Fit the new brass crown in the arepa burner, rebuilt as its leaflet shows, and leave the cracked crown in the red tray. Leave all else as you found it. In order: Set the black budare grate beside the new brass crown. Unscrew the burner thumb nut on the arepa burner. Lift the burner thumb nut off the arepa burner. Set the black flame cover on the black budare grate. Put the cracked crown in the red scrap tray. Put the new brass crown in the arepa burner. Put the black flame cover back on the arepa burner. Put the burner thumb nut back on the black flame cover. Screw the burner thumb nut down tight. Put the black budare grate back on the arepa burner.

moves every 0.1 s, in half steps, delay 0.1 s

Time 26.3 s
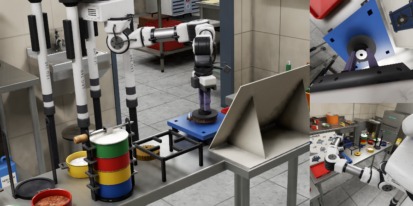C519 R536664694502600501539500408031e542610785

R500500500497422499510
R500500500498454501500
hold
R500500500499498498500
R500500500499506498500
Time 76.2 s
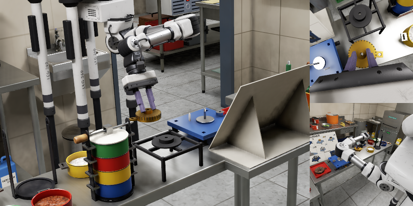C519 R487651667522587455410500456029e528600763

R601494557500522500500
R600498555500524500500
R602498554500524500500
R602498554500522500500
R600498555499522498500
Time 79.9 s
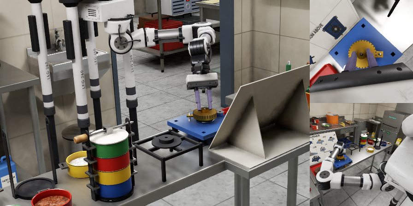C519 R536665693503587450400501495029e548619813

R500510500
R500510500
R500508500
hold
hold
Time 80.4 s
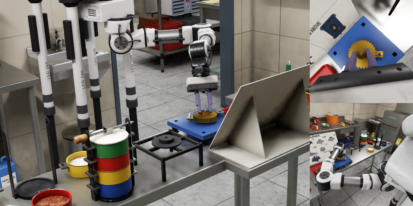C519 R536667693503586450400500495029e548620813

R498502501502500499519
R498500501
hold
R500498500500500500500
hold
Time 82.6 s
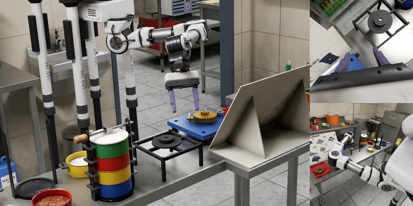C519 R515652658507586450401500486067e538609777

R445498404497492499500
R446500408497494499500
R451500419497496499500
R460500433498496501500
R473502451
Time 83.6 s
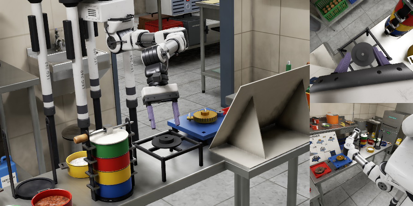C519 R498653629512585449402501479067e516609747

hold
hold
R501516502
R501532502
R501542502
R498538501
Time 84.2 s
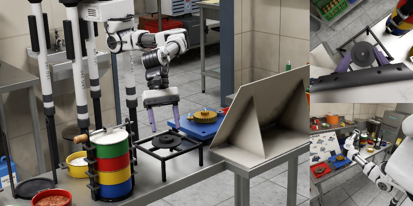C519 R498657629512585449402501479067e516611747

R501532502
R500524500498500501500
R500514500
hold
hold
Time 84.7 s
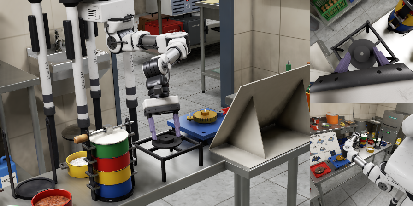C519 R498663630511585448402500479067e517614747

R500500500501500502460
R500500500501500502460
R500500500500500500460
R500500500500500500460
R500500500500500500460
R500500500500500500490
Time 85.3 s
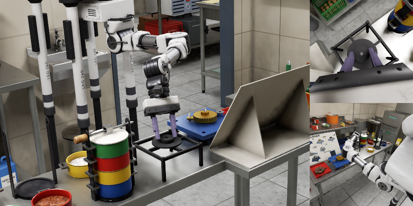C519 R498664630511585449402500479044e517614747

R500500500500500500490
R500500500500500500490
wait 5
R501482502500498500500
R503464505500494500500
R513450523500490500500
R525452544500484500500
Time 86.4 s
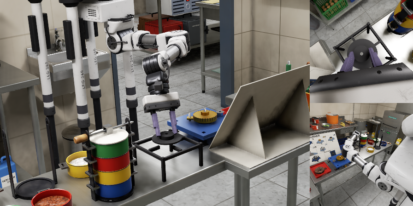C519 R498659630512585449403500476044e517613748

R543464568500478500500
R552480584500474500500e556484564
R560494596500472500500e559486574
R560500602500472500500e556486578
R561502604502472499500
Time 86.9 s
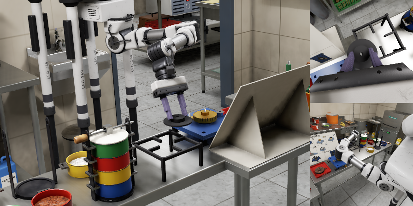C519 R510653650523585452410499457044e529607761

R561498604503472501500
R561500604501470502500
R561500604500470500500
R559500603502472499500
R557500599502472499500
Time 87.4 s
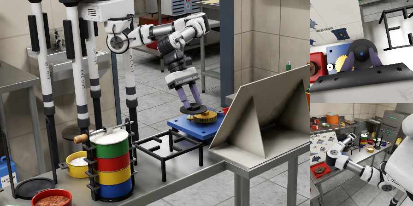C519 R526653676534585459424499436044e540603782

R552506588500474500500
R542512571500480500500
R525520546501486502500
R513524523501490502500
R503518507
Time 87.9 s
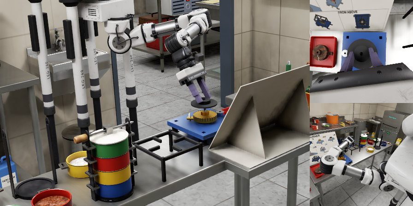C519 R536656694540585466436499423044e544602799

hold
R500498500
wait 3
R502500499499500498500
R501502497
R501506497
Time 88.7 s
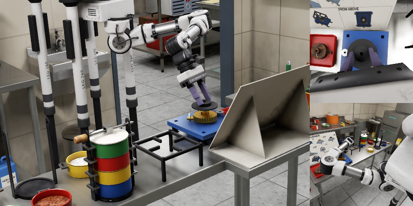C519 R536658694540585466437499422044e545603799

R500508500
R500510500
R498510501
R498510501
R500510500
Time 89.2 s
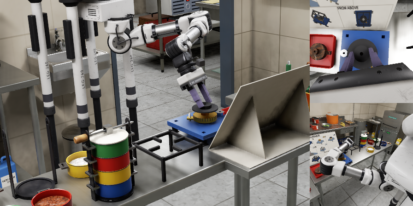C519 R537660694541585466437499422044e545604799

R500510500
R500510500
R498510501
R500510500
R500510500
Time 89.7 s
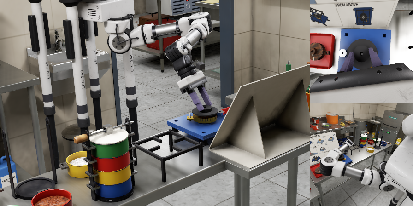C519 R537663694541585466437499422044e545606798

R500508500
R498508501
R498508501
R500506500
hold
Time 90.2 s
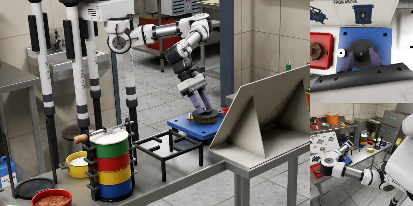C519 R537666694541585466437499422044e545607798

hold
R501502502502500499520
R501500502
R500498500
R500498500500500500500
hold
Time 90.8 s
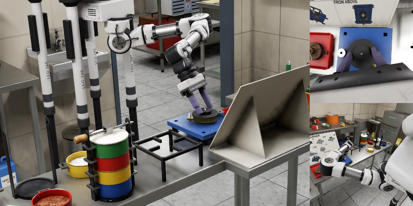C519 R537666694541585466437500422064e545607798

hold
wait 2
R500482500
R500466500501498502497
R502464504503492503500
R505476506506484508500
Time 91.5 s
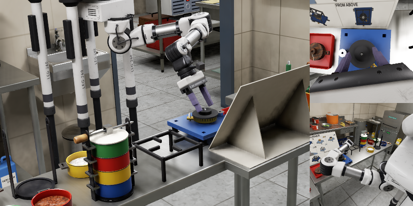C519 R537662694541585467438499422064e545605798

R511486510509474514500
R518488516509468516491
R520492519510466517500
R522496519508466518495
R522500519508464518500
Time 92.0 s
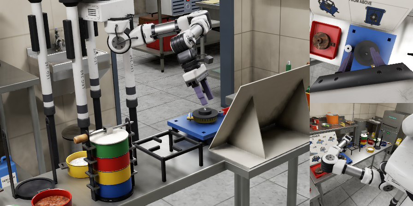C519 R540658697537591481456499410052e544603795

R522500519507464519496
R522500519505464520500
R522500519503464521500
R521502517503464521500
R522502514503466521500
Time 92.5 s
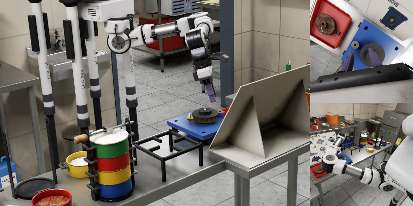C519 R545658702524597496487499401043e544605794

R522502514500466520500
R520504515498466521500
R517508514498468519500
R513510509498474514500
R506510504498482510500
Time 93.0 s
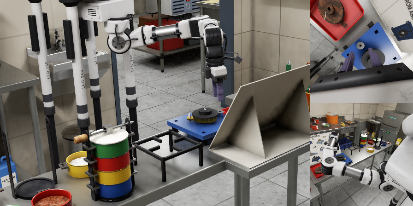C519 R551659705506600501517500402043e545609796

R503508501499488507500
hold
R500502500
R500502500500498500500
hold
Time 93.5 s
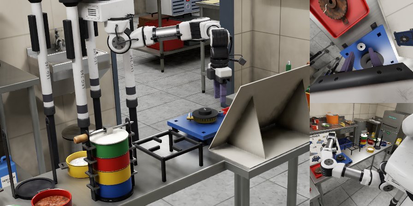C519 R552661706501600500527500404043e545610796

R500500500500500500500
hold
hold
R500514500
R500532500
R501546502
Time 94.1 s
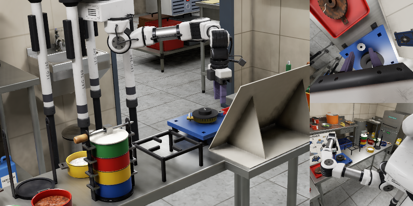C519 R551663706501600500527500404043e545611796

R500548500498500501500
R500544500
R500534500
R500526500
R500520500
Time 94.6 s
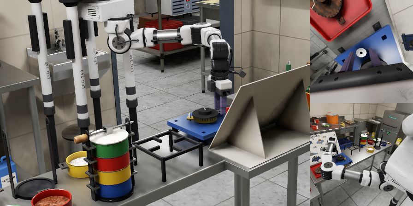C519 R551673706500600500527500404043e546616797

R500512500
hold
hold
R500500500500500500460
R500500500500500500460
R500500500500500500460
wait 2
